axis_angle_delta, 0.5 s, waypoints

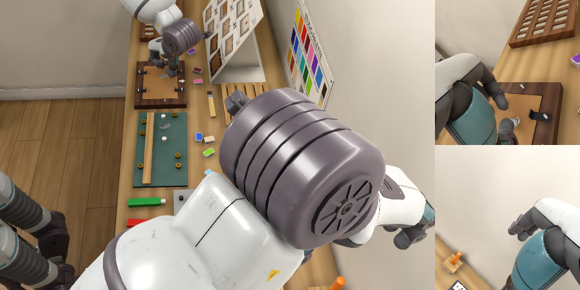R 518 -570 541, 0 0 -100, 100 0 0, 119, tips 21 -14 152, 30 130 154, 6 130 155. L 530 361 41, -1 4 -100, 39 -92 -4, 6, tips 24 -39 134, 26 -77 136, 9 -54 93. Base. Camera 285 -734 988, 25 60 -76, 94 -34 4

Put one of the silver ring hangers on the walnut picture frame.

right position: 0.0 0.0 0.0
left position: 0.4 -0.1 0.2; rotation: -0.01 0.01 1.00 34.5; gripper: 0.6; thumb: 0.0 0.0 0.0; index: 0.0 0.0 0.0; middle: 0.0 0.0 0.0
base: 0.0 0.0 0.0
